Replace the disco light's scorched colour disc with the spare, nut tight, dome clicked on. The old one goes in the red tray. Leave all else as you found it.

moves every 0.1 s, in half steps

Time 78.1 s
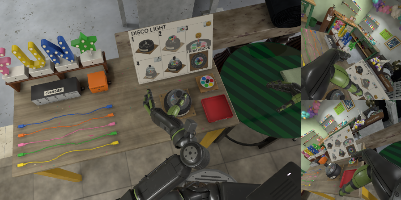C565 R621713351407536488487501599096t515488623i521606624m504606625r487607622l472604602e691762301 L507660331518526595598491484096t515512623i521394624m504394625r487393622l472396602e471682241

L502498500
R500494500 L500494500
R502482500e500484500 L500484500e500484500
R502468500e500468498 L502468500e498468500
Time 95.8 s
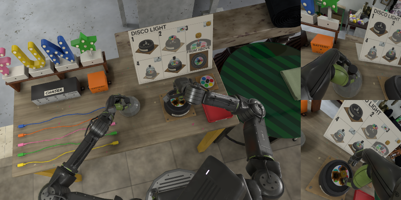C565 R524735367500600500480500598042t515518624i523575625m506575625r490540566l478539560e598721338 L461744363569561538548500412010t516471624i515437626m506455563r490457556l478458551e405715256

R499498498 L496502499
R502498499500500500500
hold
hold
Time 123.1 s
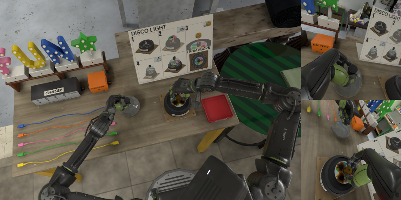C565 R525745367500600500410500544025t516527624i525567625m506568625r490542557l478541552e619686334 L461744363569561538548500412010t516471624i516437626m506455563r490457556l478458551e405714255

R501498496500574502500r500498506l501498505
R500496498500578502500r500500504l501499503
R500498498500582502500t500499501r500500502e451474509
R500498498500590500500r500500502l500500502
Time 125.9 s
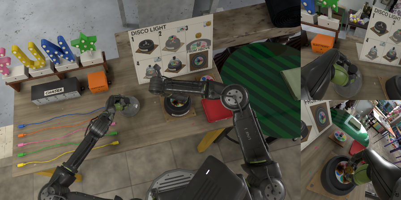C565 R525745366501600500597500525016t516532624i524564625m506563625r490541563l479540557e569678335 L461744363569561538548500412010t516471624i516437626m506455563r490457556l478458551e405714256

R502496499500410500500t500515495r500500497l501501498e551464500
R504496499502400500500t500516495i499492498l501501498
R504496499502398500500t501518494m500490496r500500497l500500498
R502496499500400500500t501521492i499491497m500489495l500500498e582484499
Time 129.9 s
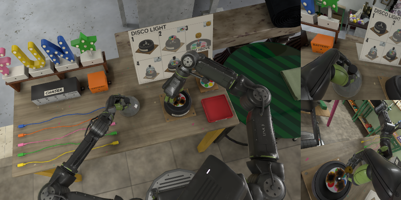C565 R516740362501600500425501433015t514533624i524563625m506563625r490543556l478542551e594695341 L461744364569561538548501412010t515471624i515437626m506455563r490457556l478458551e405714255

R429500452499590504500t502519494i498490497m500490496e534472494
R436498458501580504500t502520493e514446491
R443504464501574502500
R455506471501566502500t502519493i498490496m500489495
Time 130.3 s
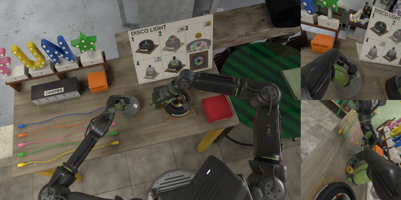C565 R502741353502600500401502490015t515533624i524563625m506563625r490543556l478542551e598685339 L461744363569561538548501412010t515471624i515437626m506455563r490457556l478458551e405714255

R465512475499560504500
R470514479499556504500e461432483
R477522482501556502500e451438480
R484532488500556500500e457476492
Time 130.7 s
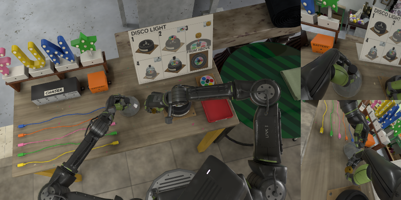C565 R495745349501600500406501533015t515533624i524563625m506563625r490543556l478542551e590671336 L461744363569561538548501412010t515471624i515437626m506455563r490457556l478458551e405714256

R490540489500558502500e465522508
R493544494500560502500e470546515
R497558497500572502500e450554513
R499566498501574502500e437546506
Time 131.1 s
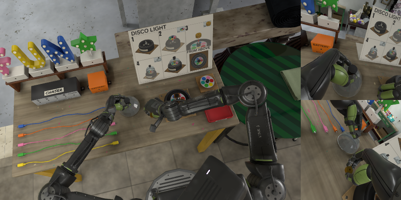C565 R493757348501600499432501573015t515533624i524563625m506563625r490543556l478542551e581679338 L461744364569561538548500412010t515471624i515437626m506455563r490457556l478458551e405714256

R499550498501552502500
R502530499502528500500
R504518499500512500500t501516495i498491498m500491497
R502514499t501513496i498493498m500493497
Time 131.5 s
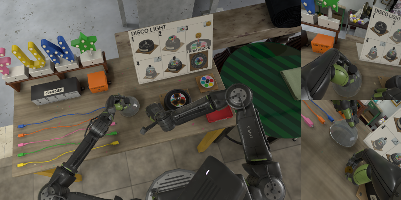C565 R493765348500600500453500588015t515533624i524563625m506563625r490543556l478542551e574685338 L461744363569561538548500412010t515471624i515437626m506455563r490457556l478458551e405714256

R502508500
hold
Rt501515495i498491497m500492496
Rt502517494m500491496
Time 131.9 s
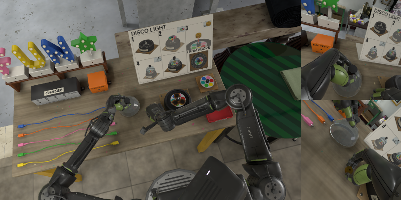C565 R493766348500600500453500588015t515533624i524563625m506563625r490543556l478542551e574685339 L461744363569561538548501412010t515471624i515437626m506455563r490457556l478458551e405714256

Rt501513496i498493498m500493497
R504500499t500504499i500498499m500498499
R505498497t500499500i500502500m500501500
Rt500496500i500503500m500503500
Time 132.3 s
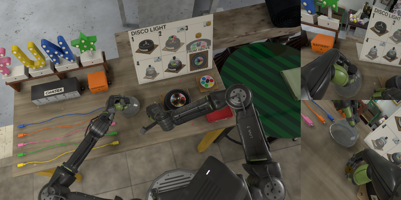C565 R493766348500600500453500588017t515533624i525565625m505564625r490543556l478542551e574685339 L461744363569561538548500412010t515471624i515437626m506455563r490457556l478458551e405715256

R503494497t500493500i500505500m500505500
R502476499t500488500i499509500m501509500r500500503l500499501
R502456499t500491500i499507500m501507500r500498506l500498503
R502438499t500496500i499502500m501503500r500499504l501498506
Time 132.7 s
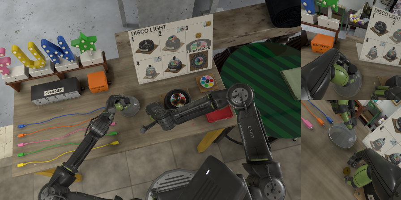C565 R493761348500600500453500589036t515522624i524573625m506572625r490542559l478541552e575683338 L461744363569561538548500412010t515471624i515437626m506455563r490457556l478458551e405714256

R503432497r500498505l501499503e507456489
R502442499r500499504l501498503
R502458499r500498503l501499503
R502478499r500500502
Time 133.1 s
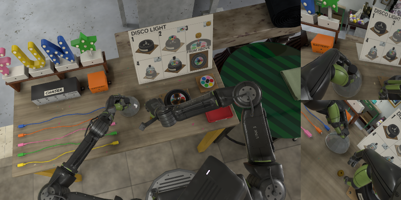C565 R493749348500600500453500588036t515521624i523572625m506573625r490540564l479539557e577675336 L461744363569561538548501412010t515471624i515437626m506455563r490457556l478458551e405714256

R502492499r500500502
Rl500500501
Rl500500501
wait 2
Rt500499501i500502501m500499500
Rt500491502i499511503m499489494
